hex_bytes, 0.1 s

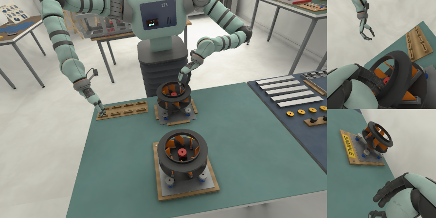R -318 471 530, 0 100 0, 62 0 -79, 14, tips 12 26 104, 20 53 105, 6 53 105. L 54 504 735, -16 98 -12, 77 21 60, 33, tips 13 -15 105, 18 -60 105, 3 -61 105. Base. Camera 644, -7 67 74, 99 10 0

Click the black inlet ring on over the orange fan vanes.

800800800800800800D128008008008008008008008008007FA809809800800800B498007F2800800810800800811800800800800
